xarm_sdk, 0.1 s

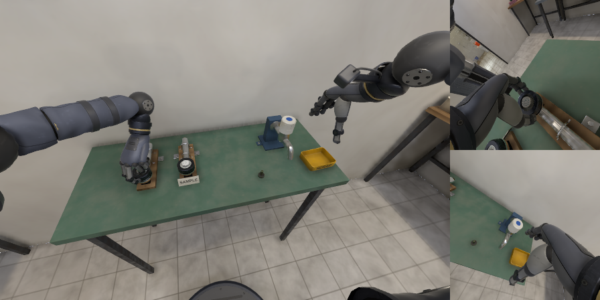R 467 -324 1104, 0 0 -100, 100 0 0, 96, tips 15 -12 123, 21 106 124, 4 106 125, -13 107 122, -28 104 102. L 513 230 924, 0 -1 -100, 94 -34 0, 53, tips 15 -11 124, 23 -79 125, 6 -78 126, -10 -43 56, -22 -41 51. Base. Camera 130 -11 1389, 69 -8 -72, -12 -99 0
right.set_servo_cartesian([467.3, -323.7, 1104.4, 180.0, 0.0, 90.0])
right.set_gripper_position(850)
right.move_thumb(14.9, -12.0, 123.1)
right.move_index(21.1, 105.6, 124.2)
right.move_middle(4.0, 106.3, 125.3)
right.move_ring(-12.5, 106.7, 121.6)
right.move_little(-28.1, 104.3, 102.2)
left.set_servo_cartesian([513.2, 229.7, 923.7, 179.9, 0.5, 69.9])
left.set_gripper_position(471)
left.move_thumb(15.1, -10.6, 124.4)
left.move_index(23.5, -79.2, 125.4)
left.move_middle(5.5, -78.5, 125.6)
left.move_ring(-10.3, -42.7, 56.1)
left.move_little(-21.8, -41.3, 51.0)
base.move(0.0, 0.0, 0.0)

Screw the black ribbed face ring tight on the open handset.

right.set_servo_cartesian([466.9, -323.2, 1104.0, 180.0, 0.0, 90.0])
left.set_servo_cartesian([513.4, 230.6, 923.6, 179.9, 0.5, 58.4])
left.set_gripper_position(484)
left.move_thumb(14.1, -9.6, 124.4)
left.move_index(24.5, -81.2, 125.5)
left.move_middle(5.5, -80.4, 125.6)
left.move_ring(-10.4, -41.3, 56.2)
left.move_little(-21.4, -41.3, 51.0)
base.move(-0.2, 0.0, 0.0)
